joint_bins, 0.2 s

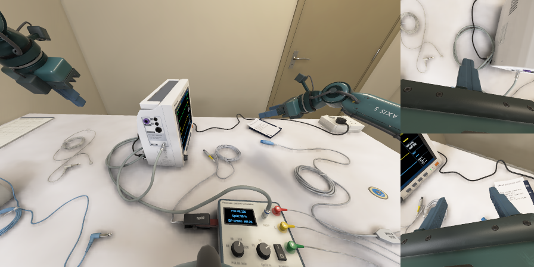R joints 91 55 -85 78 -65 44 -31, 650 -249 173, 59 59 -55, 71 -71 0, 80. L joints 119 70 -85 105 -90 94 33, 474 364 277, 49 1 -87, -1 -100 -2, 0. Torso joints 226. Base. Camera 118 4 422, 82 4 -57, 5 -100 0

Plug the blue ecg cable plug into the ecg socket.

127 124 128 119 131 138 119 93 128 128 128 128 128 128 128 0 128 128 128 128
